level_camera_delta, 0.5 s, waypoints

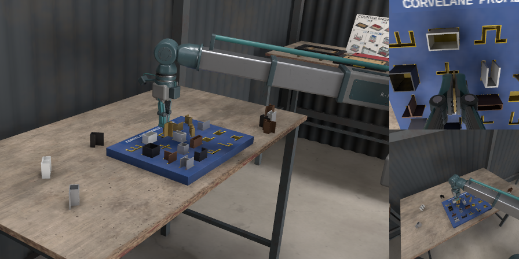R -64 513 1390, 0 100 1, 56 -1 83, 2. Base. Camera 1465, 2 36 93, 100 -6 0

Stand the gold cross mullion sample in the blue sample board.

R496528488499499501498
